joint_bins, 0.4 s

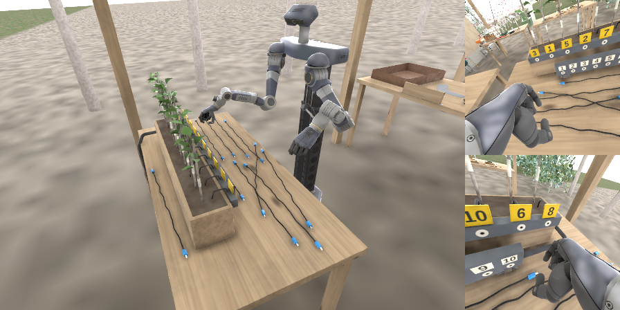R joints -41 43 47 76 -40 -64 47, 648 -125 134, 28 28 -92, 71 -71 0, 16, tips 17 25 106, 17 69 107, 6 44 74, -10 40 66, -22 39 59. L joints 90 54 -48 85 65 -85 -2, 421 538 225, 10 -28 -96, -94 -34 0, 16, tips 17 -25 107, 17 -69 107, 6 -44 74, -10 -40 66, -21 -39 60. Torso joints 686. Base. Camera 1034 1328 854, -30 -78 -55, -92 39 -5

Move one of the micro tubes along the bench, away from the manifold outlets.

127 116 130 122 132 142 136 54 128 126 128 128 130 128 128 128 128 128 128 128 128 128 128 128 128 128 128 128 128 128 43 128 128 128 128 128 128 128 128 128 128 128 128 128 128 128 128 128 128 128
